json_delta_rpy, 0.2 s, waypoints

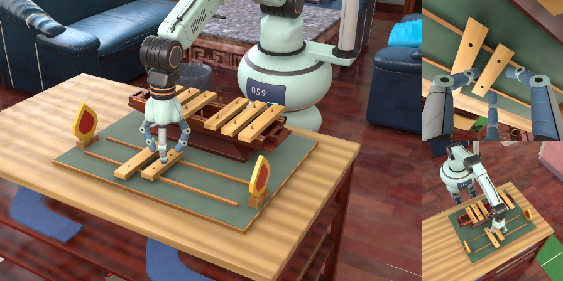R 663 14 65, 0 -1 -100, -2 100 -1, 55, tips 0 -35 147, 30 18 146, -31 18 147. Base. Camera 1544 682 711, -75 -45 -49, -52 85 1

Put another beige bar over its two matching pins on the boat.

{"arm": {"position": {"x": -0.4, "y": 1.4, "z": -4.0}, "grip": 0.39, "thumb": {"thumb_x": 0.0, "thumb_y": -0.2, "thumb_z": 0.0}, "index": {"index_x": 0.1, "index_y": 0.2, "index_z": -0.1}, "middle": {"middle_x": -0.1, "middle_y": 0.2, "middle_z": -0.1}}}
